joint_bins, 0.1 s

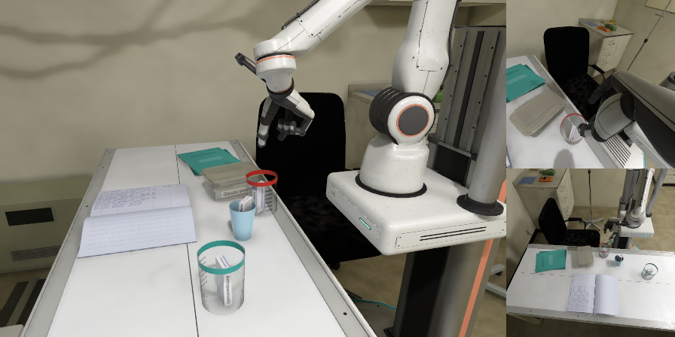R joints 10 -13 142 -66 88 140, 305 -220 247, 20 -33 -92, -85 -52 0, 38, tips 21 25 177, 22 107 178, 9 62 105, -14 57 94, -30 55 84. Torso joints 510. Camera 591 715 540, -22 -90 -37, -97 24 0

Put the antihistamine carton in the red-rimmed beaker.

126 123 127 127 136 122 71 128 128 128 128 128 128 128 128 128 128 128 128 128 128 128 128
